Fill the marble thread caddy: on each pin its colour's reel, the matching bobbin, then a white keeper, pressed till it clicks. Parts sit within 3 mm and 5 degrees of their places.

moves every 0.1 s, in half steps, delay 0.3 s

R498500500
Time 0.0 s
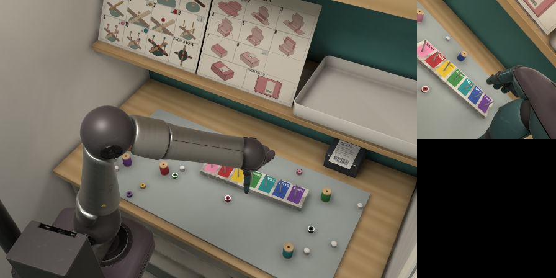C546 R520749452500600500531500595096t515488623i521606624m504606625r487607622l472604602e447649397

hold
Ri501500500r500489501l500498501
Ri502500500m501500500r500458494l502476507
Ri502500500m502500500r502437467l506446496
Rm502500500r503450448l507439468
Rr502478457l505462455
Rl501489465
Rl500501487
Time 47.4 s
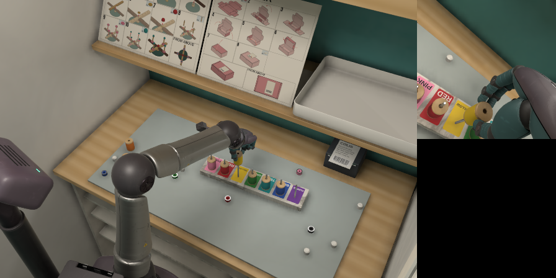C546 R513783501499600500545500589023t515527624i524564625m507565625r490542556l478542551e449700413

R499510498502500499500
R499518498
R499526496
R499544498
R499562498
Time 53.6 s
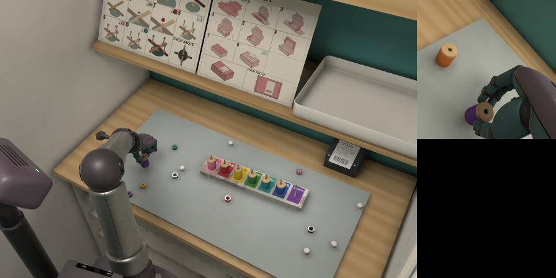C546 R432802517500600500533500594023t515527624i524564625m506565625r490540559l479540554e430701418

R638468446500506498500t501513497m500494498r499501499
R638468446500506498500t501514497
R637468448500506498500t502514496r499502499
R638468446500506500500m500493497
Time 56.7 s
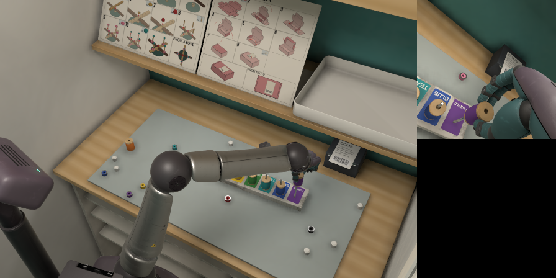C546 R560783476500600500550500586023t514527624i524564625m506565625r490543556l478542551e469708420

R496506499
R494514499
R494522499
R496530499
R498546500
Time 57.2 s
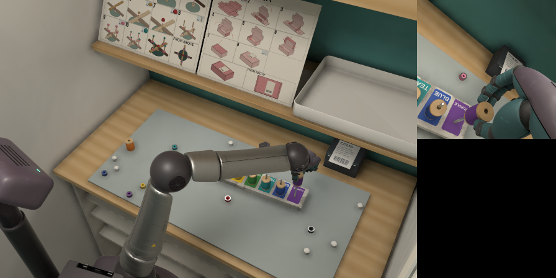C546 R559783476500600500550500586023t514527624i524564625m506565625r490543556l478542551e469708420

R498562500
R499574498
R499572498
R497560497
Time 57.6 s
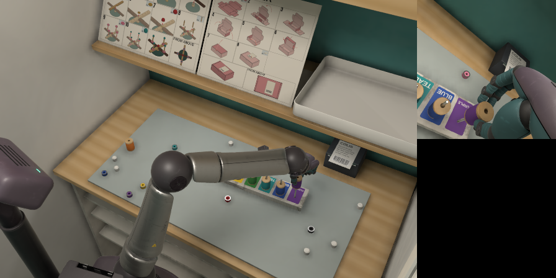C546 R559788477500600500550500586023t514527624i524564625m506565625r490543556l478542551e470708421

R499542498
R499524498
R498510500t502514497
hold
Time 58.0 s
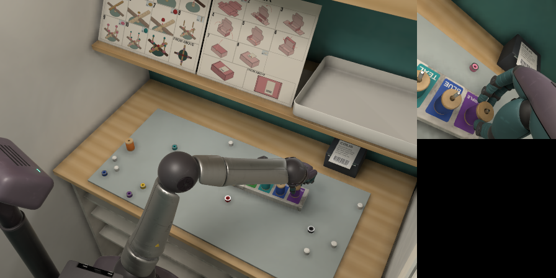C546 R559799477500600500550500586023t514527624i524564625m506565625r490543556l478542551e473710422

hold
Rt501507498i499496499m500496499
R498496500t500500499i500499500m500499500
R498486500t500498500i500502500m500502500
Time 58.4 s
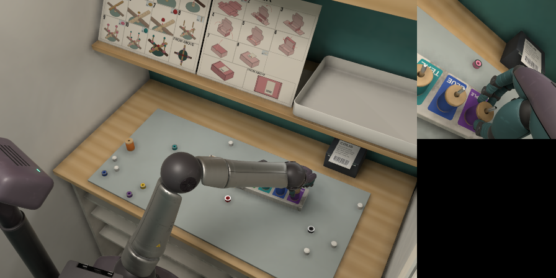C546 R559802477500600500550500586023t514527624i524564625m506565625r490543556l478542551e475711422

R496472499t500496500i500504500m500504500
R497448503t500492500i500511500m500510500r500499502l500499501
R495430511t501492500m500509500r501497503l500500503
R490422532t501496500m500506500r500499505l500499504
R485434552500502500500r500499504
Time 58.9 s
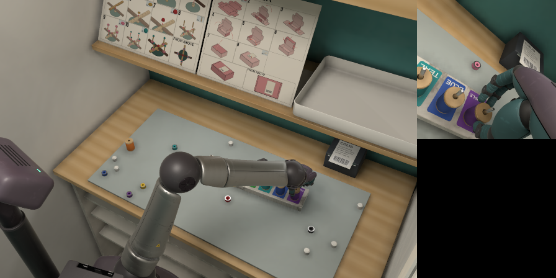C546 R559800477500600500550500586030t514523624i524567625m506569626r490543556l478542551e474710422

R496478573500504500500l501498505
R513528588500504500500r500500502l501498503
R532570591500504500500r500500502l501499503e546554572
R541586591500504500500r500500502
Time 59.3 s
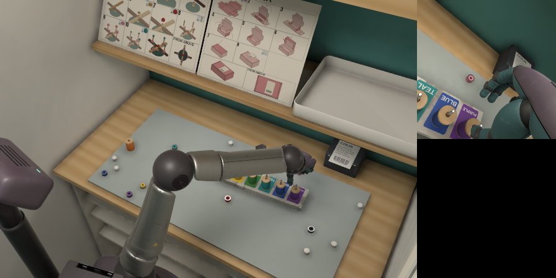C546 R557789482501600500551500586043t515518624i524576625m507576626r490541561l478541555e470709422

R541586581r500500502
R536578569502504499500r500500502l500500501
R528562553r500500502
R519544538
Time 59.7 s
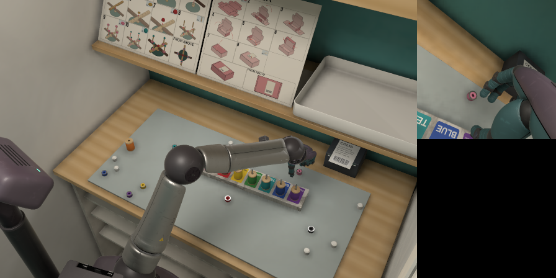C546 R562799497500600500553500585043t515518624i524576625m507576626r490541564l479539559e476716432

R511526521500502500500
hold
R501502502
hold
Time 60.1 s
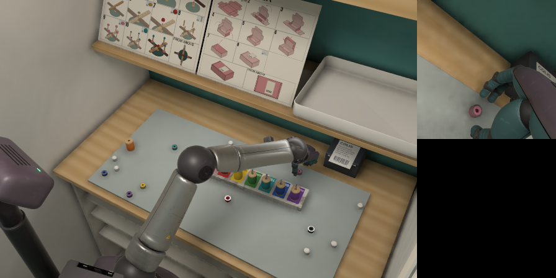C546 R567809506500600500554500584043t515518624i524576625m507576626r490541566l478539560e482725440

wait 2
R500512498t500511501i500488500m500487500
R500526498
R500530498t500511500i500487500m500487499
R500524498i500494500
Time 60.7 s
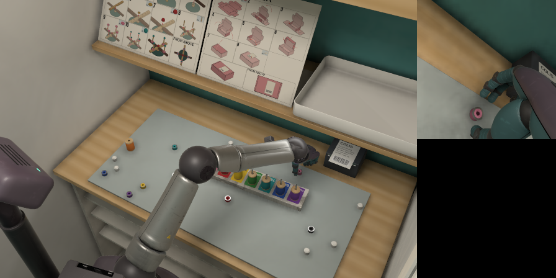C546 R567810507500600500554500584043t515518624i524576625m507576626r490541566l478539560e483727441

Rt500505500i500495500m500496500
hold
Rt500503499i499497499m500498499
R496498499t501509497i499495498m499496498r500500497l501500497
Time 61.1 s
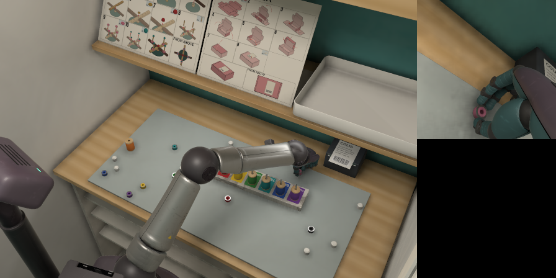C546 R568814507500600500554500584017t515530625i524562626m507562625r490541566l478539560e485728442

R490484499t501510496
R479466501500498500500t501511496m500496498r500500497
R454446501t501511496i499494498m500495497r500500497l501500497
R429434503500496498500
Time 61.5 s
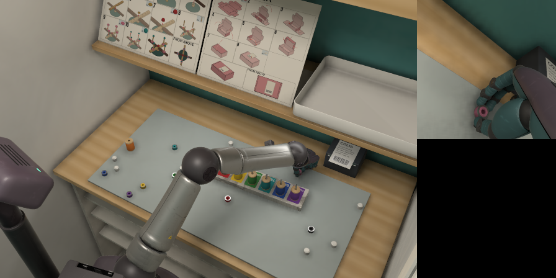C546 R568815507500600500554500584014t515531624i524560625m506560625r490541564l479539558e485728442

R402430504500496500500t501512497i498493498m500493498r500500497
R385430506500494500500r500501497l500500498
R372434507l500500498
R366438507500494500500r500501497l500501498
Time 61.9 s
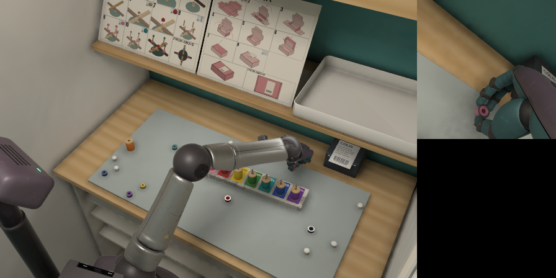C546 R560807507500600500553500585013t515532623i524559625m506560624r490540561l479539555e480723440

R362444506
R362450506500494500500r499501498l500501499
R360456506e408460458
R358462507500494502500
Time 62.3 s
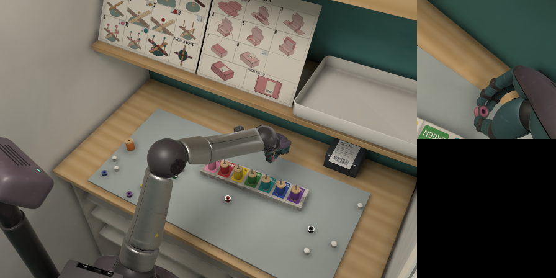C546 R540797509501600500551499586013t515532624i524559625m506560625r490541557l479540552e465712435

R356470506500494502500t500512496r500501499l500501499
R358480507
R369492506500496500500
R383502505500496500500
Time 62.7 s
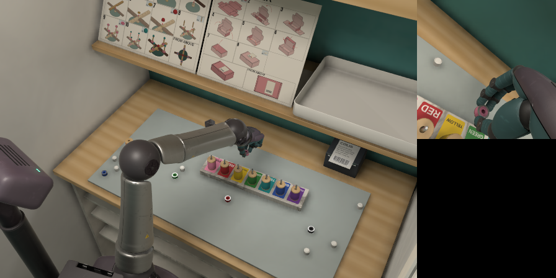C546 R517790510501600500548499588013t515532624i524559625m506560625r490542556l478541552e450705428

R408510503
R434512502500496500500
R461510500
hold
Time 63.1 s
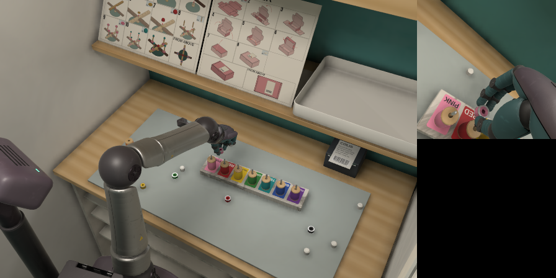C546 R496788511501600500546499589013t515532624i524559625m506560625r490543556l478541551e440701420

hold
R499498498500500502500
hold
hold
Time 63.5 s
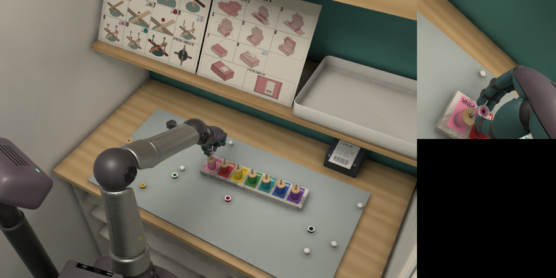C546 R489790512501600500545499589013t515532624i524559625m506560625r490543556l478541551e438701418

hold
R502506499508500500500
R505514497515500500500
R505520497
R503522497
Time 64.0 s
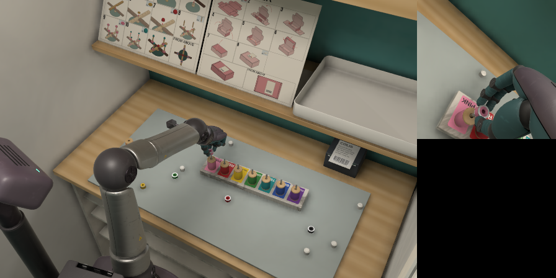C546 R489790512500600500545500589013t515532624i524559625m506560625r490543556l478541551e438701418

R501526496
R501530496
R501528496m499493496
R500522498
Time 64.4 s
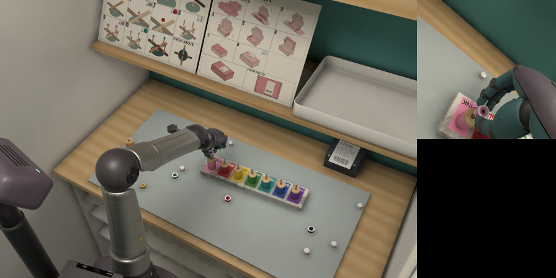C546 R490793512500600506545495589013t515532624i524559625m506560625r490543556l478541551e439700417

R500512498
hold
hold
hold
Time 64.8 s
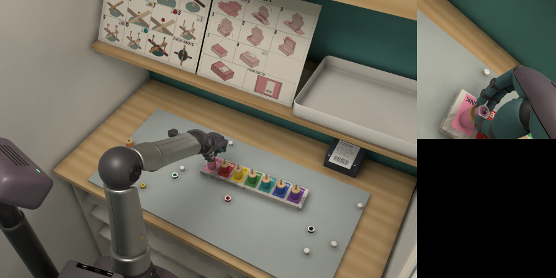C546 R490797512500600506545494589012t515532624i524559625m506559624r490543556l478541551e440701419

hold
hold
R503500497
hold
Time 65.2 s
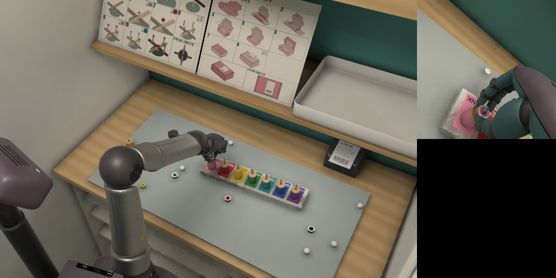C546 R490798512500600506545494589012t515532624i523559625m505559624r490543556l478541551e440701419

hold
hold
R503498497t500509497i499495498m500495498
R503496497t500503499i500498499m500498499
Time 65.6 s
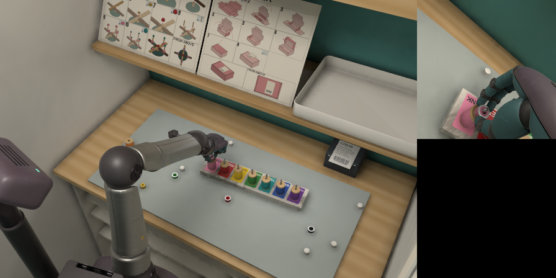C546 R490798512500600506545494589013t515532624i524559625m505559624r490543556l478541551e441701419

R503490497t500499500i500501500m500501500
R501482496t500497500i500503500m500503500
R499466498500494500500t500495500i500505500m500505500
R490454498500486500500t500486500i500513499m500514500r500499504l500500503
R470452494498472500500t500490501i500514500m500513501l500499503
R451460490498462500500i500510500r500498507l501498506
R433480487498456500500m501504500r500499504l501499503
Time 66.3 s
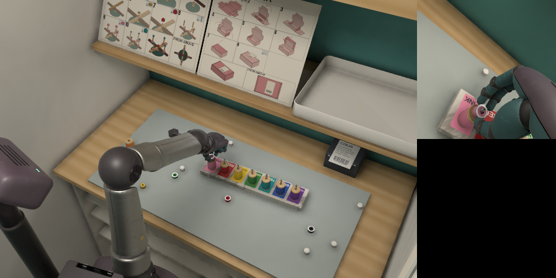C546 R490796512500600506545494589019t515528624i524563625m505562624r490543556l478541551e440701418

R425502485498452500500m501501500l500500503
R421522486496452499500r500500502l500500502
R423534486496452499500r500500502
R427542487498452500500r500500502
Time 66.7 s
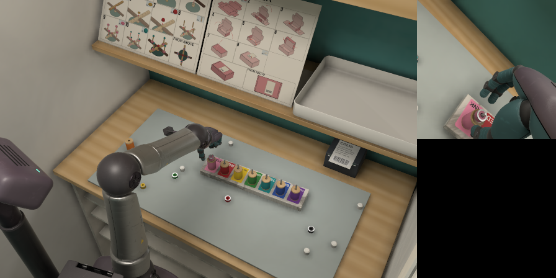C546 R484789511500600505528495596042t515518625i524576625m506575625r490541562l478540556e441699412

R429548486498450500500r500500502l501500501
R433552487498450500500
R437556488496452499500
R447556489498456500500
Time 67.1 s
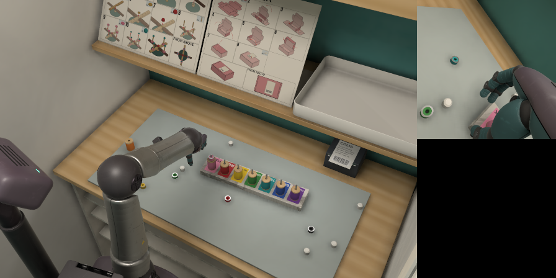C546 R471794509499600503501497600043t515518625i524576625m506576625r490541564l478540558e442699411

R457554491498462500500
R471546493498470500500
R481534495500476500500
R491520496500486500500
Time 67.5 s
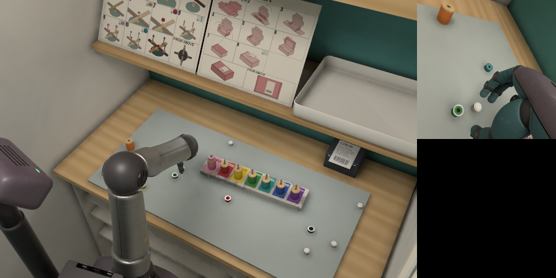C546 R461803507500600501474499597043t515518625i524576625m506576625r490541566l479540559e444700415

hold
hold
R500500498
hold
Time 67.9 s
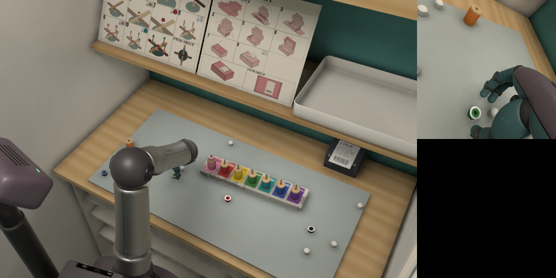C546 R457810506500600500460500592043t515518625i524576625m506576625r490541566l479540559e447702419

hold
R499514498t500513499i500489500m500488500e497504512
R497526497499500498500
R497532497t500512500i500488500m500488500
R499524498t500501500i499500500m500499500
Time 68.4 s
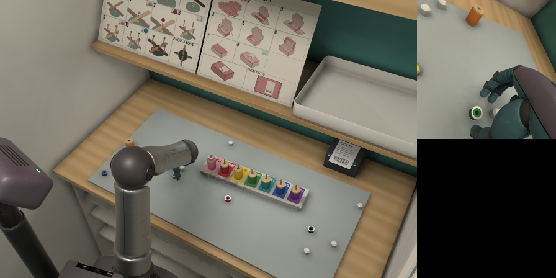C546 R457810506500600500460500591042t515519625i524576625m506575625r490541566l479540559e447702419

R501514496500500500500t501505499i499498500m500498499r500500499l500500499
Rt500500499i500499500m500499500r500500501l500499501
Rt501505499i500496499m500496499r500500499l500499500
R501498496t501509497i500494498m499494498r500500497l500500498
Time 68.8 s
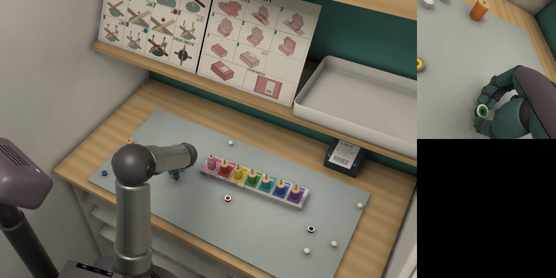C546 R456815506501600500459501591019t515530624i524565625m507564625r490541566l479540559e448703422

R501488488500504500500t501513496i499494498m499493497l501500497
R507474479500510500500r500500497l501501497
R525456465500520500500t500509498i499496499m500495498r500500497l501501498
R550444459500528500500t500506499i500497500m500496499l501501498
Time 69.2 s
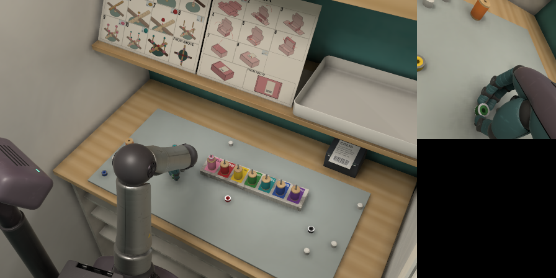C546 R456815506500600500459501591014t516533623i524562625m506562625r490540564l478539558e448703423

R575436455500536500500r500500497l500500498
R595432458500542500500l500500498
R608432464500546500500t500508498i499496499m500494498r500501497l500500498
R616434468500546500500
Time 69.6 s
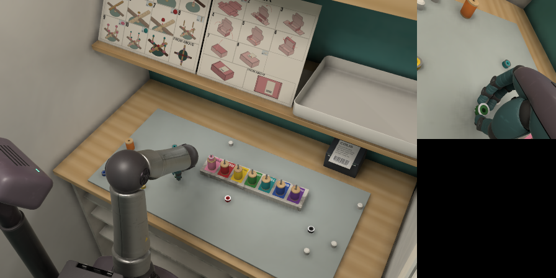C546 R461808501500600500470501595014t516533624i524563625m506562625r490540561l479540555e445700416

R620440473500546500500i499496499l500501498
R624446476500546500500r499501498
R626452483500546500500
R630458486500546500500
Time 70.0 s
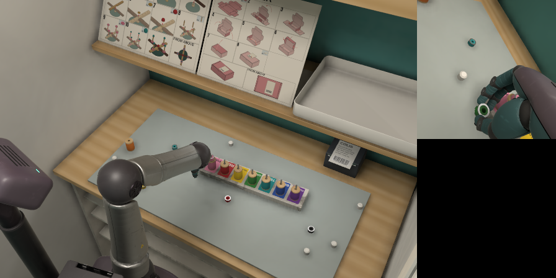C546 R478798496500600500495500600013t515533624i524562625m506561625r490541558l479540553e442699407

R632466491500546498500
R631476494500546498500
R622488500500544498500t500510497r500501500l500501500
R608500505500538500500i499496499
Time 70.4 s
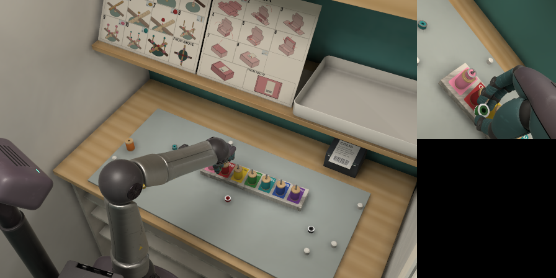C546 R499790493500600500520500598013t515533624i524562625m506561625r490542556l478541551e443699407

R585508507500530500500
R563510506500522498500
R536508505
R516504502500506498500t500509498
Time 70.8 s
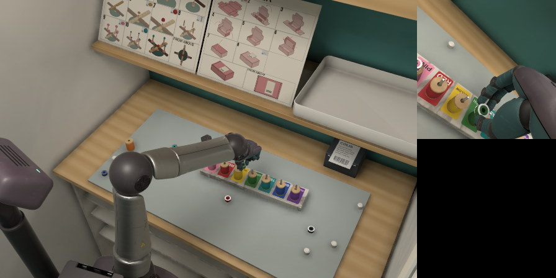C546 R518788493500600500543500590013t515533624i523562625m506561625r490543556l478542551e447700414

R504500499
hold
Rt500509497
hold
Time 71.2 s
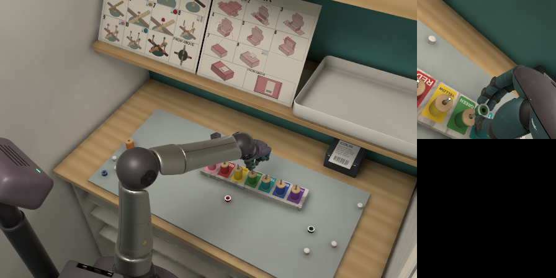C546 R524790494500600500550500587013t515533624i523562625m506561625r490543556l478542551e450702419

hold
R499508496
R500516494502500499500
R500522494
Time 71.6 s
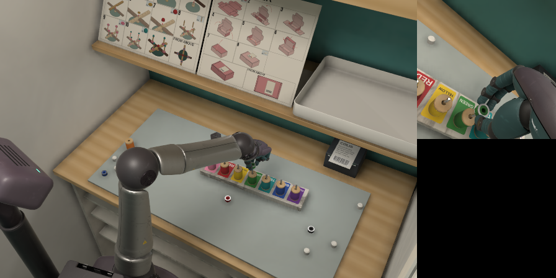C546 R524790494500600500550500587013t515533624i523562625m506561625r490543556l478542551e450702419

R499524496
R499526498
R499530498
R499528498
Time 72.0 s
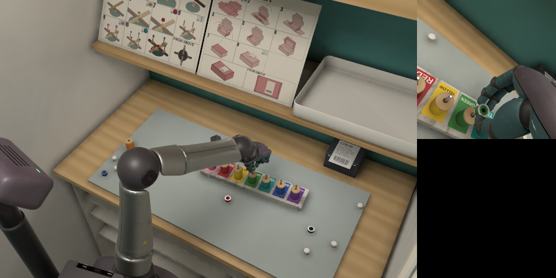C546 R524792494501600501550499587013t515533624i523562625m506561625r490543556l478542551e451702419

R499522498
hold
hold
R500500498
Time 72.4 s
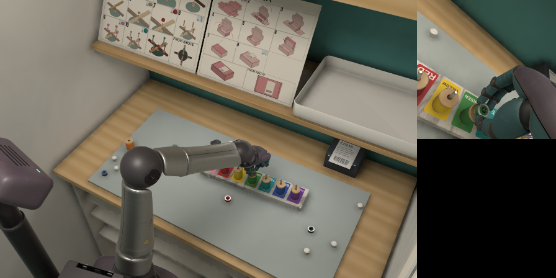C546 R524797494501600501550499587013t515533624i523562625m506561625r490543556l478542551e452703420

R500500498
hold
hold
R500498498t499504499i500498500m500497499
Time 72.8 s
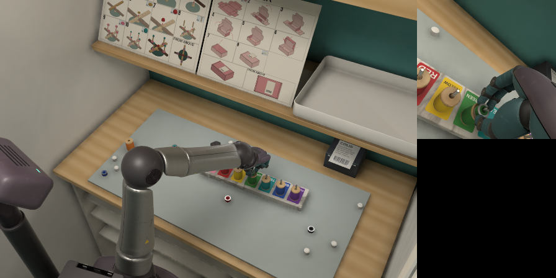C546 R524798494501600501550499587013t515533624i523562625m506561625r490543556l478542551e453703420

R500496498t500500501i500500501m500499500
R499486498t500498500i500502500m500502500
R499474498t500496500i500504500m500504500
R497452495t500490499i500511499m500512499r500499502l500499501
R490436491t500487500i500512500m500513500r500499504l501498505
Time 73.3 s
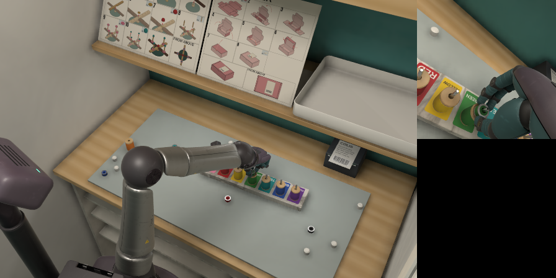C546 R524798494501600501550499587015t515532625i524562626m506561626r490543556l478542551e453703421

R469432478l500499503
R446444461r500499506l501498503
R428488451r500499505l501498503
R425534448r500499505
